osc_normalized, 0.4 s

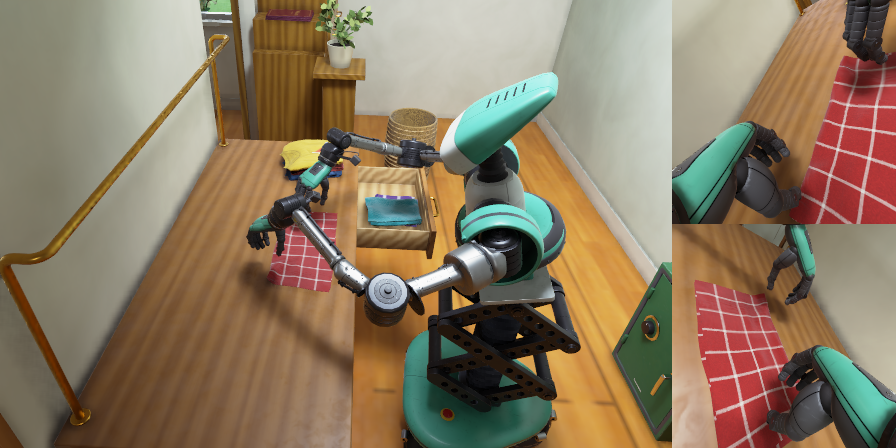R 587 -112 885, 0 0 -100, 65 76 0, 41, tips 15 19 124, 21 75 125, 4 75 125, -13 75 122, -27 77 109. L 663 119 884, 0 1 -100, -83 56 1, 42, tips 15 -18 124, 21 -75 125, 4 -75 126, -12 -75 122, -27 -77 109. Base. Camera 328 1129 1737, 12 -80 -59, -99 -17 2

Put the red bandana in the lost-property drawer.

[-0.122, 0.138, -0.021, -0.003, -0.008, 0.345, 0.14, 0.000, 0.000, 0.000, 0.000, 0.000, 0.000, 0.000, 0.000, 0.000, 0.000, 0.000, 0.000, 0.000, 0.000, 0.000, 0.001, -0.155, -0.022, -0.001, 0.003, -0.392, 0.13, 0.000, 0.000, 0.000, 0.000, 0.000, 0.000, 0.000, 0.000, 0.000, 0.000, 0.000, 0.000, 0.000, 0.000, 0.000, 0.000, 0.000, 0.000]
